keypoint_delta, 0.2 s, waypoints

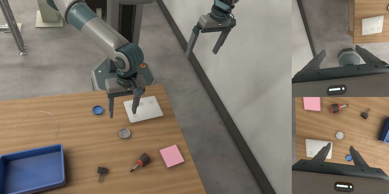R 5 660 445, -1 100 -7, -95 -3 -32, 80. L 323 532 703, 0 100 0, -94 0 -33, 128. Camera 773, 11 78 62, 99 -14 0

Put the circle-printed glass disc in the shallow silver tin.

R497488497501497519502503517 L500500500
